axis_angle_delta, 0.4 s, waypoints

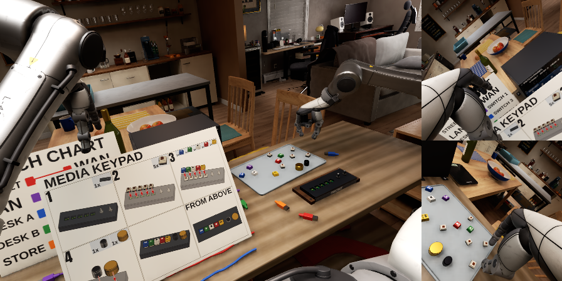R 662 -215 99, 0 0 -100, 91 41 0, 16, tips 15 28 134, 16 74 135, 7 47 80, -11 44 71. L 534 453 333, 0 0 -100, -100 0 0, 104, tips 9 10 133, 25 -112 135, 7 -113 135, -11 -113 131. Base. Camera -8 359 516, 86 -26 -43, -34 -93 -13

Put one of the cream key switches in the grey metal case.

right position: 0.0 -1.3 -5.0; rotation: -0.01 -0.14 -0.99 0.4; gripper: 1.0; thumb: 0.1 0.8 -0.1; index: 0.1 -0.9 -0.1; middle: 0.0 0.1 -0.1; ring: 0.0 0.0 -0.1
left position: 0.0 0.1 0.0; rotation: 0.79 -0.60 0.09 0.1
base: 0.0 0.1 0.0
